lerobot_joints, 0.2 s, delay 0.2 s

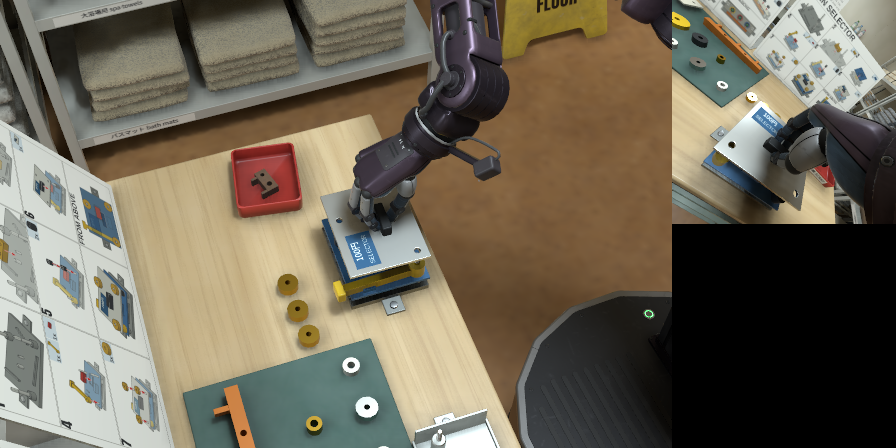R joints 122 42 -123 124 60 -64 93, 495 -115 936, 6 0 -100, 100 -3 6, 7, tips 13 29 104, 20 49 105, 6 49 106, -9 34 48, -18 34 43. Torso joints 568. Base. Camera 766 552 1923, -18 -56 -81, -94 34 -3
{"j1.pos": 121.5, "j2.pos": 42.1, "j3.pos": -122.6, "j4.pos": 124.2, "j5.pos": 60.1, "j6.pos": -64.4, "j7.pos": 93.0, "grip.pos": 9, "thumb_x.pos": 13.0, "thumb_y.pos": 28.7, "thumb_z.pos": 104.2, "index_x.pos": 20.3, "index_y.pos": 48.9, "index_z.pos": 105.4, "middle_x.pos": 5.5, "middle_y.pos": 48.6, "middle_z.pos": 105.5, "ring_x.pos": -8.7, "ring_y.pos": 34.4, "ring_z.pos": 47.7, "little_x.pos": -18.0, "little_y.pos": 34.3, "little_z.pos": 43.4, "t1.pos": 568.2, "forward.pos": 0.0, "left.pos": 0.0, "turn_left.pos": 0.0}

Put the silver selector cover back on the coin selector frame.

{"j1.pos": 120.0, "j2.pos": 42.3, "j3.pos": -123.0, "j4.pos": 124.6, "j5.pos": 58.1, "j6.pos": -64.1, "j7.pos": 93.8, "grip.pos": 0, "thumb_x.pos": 13.7, "thumb_y.pos": 40.3, "thumb_z.pos": 100.5, "index_x.pos": 19.2, "index_y.pos": 43.6, "index_z.pos": 103.7, "middle_x.pos": 5.4, "middle_y.pos": 42.6, "middle_z.pos": 103.0, "ring_x.pos": -8.4, "ring_y.pos": 34.1, "ring_z.pos": 48.2, "little_x.pos": -17.3, "little_y.pos": 33.4, "little_z.pos": 44.0, "t1.pos": 568.3, "forward.pos": -0.2, "left.pos": 0.0, "turn_left.pos": 0.0}
